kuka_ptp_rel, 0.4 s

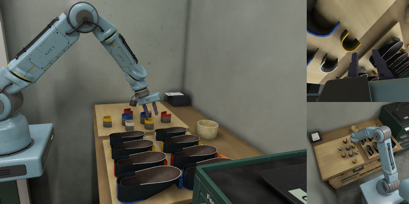R joints 4 39 22 104 -62 40 -17, 615 66 89, 29 -17 -94, 81 -48 33, 32. Torso joints 467. Camera 357 -820 416, 29 92 -28, 96 -29 3

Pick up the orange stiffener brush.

PTP_REL {A1 3.31, A2 4.06, A3 -5.68, A4 -6.42, A5 -12.05, A6 1.30, A7 -26.76}
